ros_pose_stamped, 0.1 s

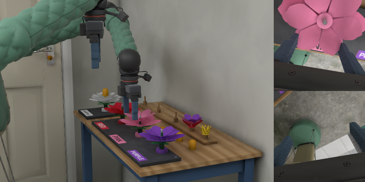R 547 -372 362, 0 0 -100, 0 -100 0, 110. L 656 -36 105, 1 1 -100, 34 -94 0, 77. Camera 612 -1721 565, 4 98 -21, 100 -4 -1
right_pose: {position: {x: 0.5467, y: -0.3724, z: 0.3620}, orientation: {x: 1.000, y: 0.000, z: -0.001, w: 0.000}}
right_gripper: {position: 0.1100}
left_pose: {position: {x: 0.6560, y: -0.0357, z: 0.1050}, orientation: {x: -0.985, y: -0.175, z: -0.008, w: 0.001}}
left_gripper: {position: 0.0769}

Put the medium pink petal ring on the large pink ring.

right_pose: {position: {x: 0.5472, y: -0.3724, z: 0.3617}, orientation: {x: 1.000, y: 0.000, z: -0.001, w: 0.001}}
left_pose: {position: {x: 0.6571, y: -0.0355, z: 0.0960}, orientation: {x: -0.985, y: -0.175, z: 0.000, w: -0.001}}
left_gripper: {position: 0.0659}
